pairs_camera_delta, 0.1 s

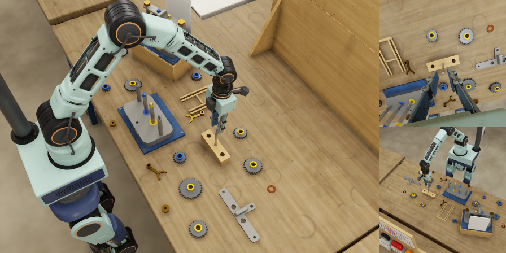R 101 -6 1390, -1 58 81, 50 71 -50, 28. Base. Camera 1301, 0 -58 -81

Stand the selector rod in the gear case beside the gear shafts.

position x=+0 y=+10 z=+12 rotation rx=+0.0 ry=+0.1 rz=-0.1 | base forward=+0 left=+0 turn_left=+0.0
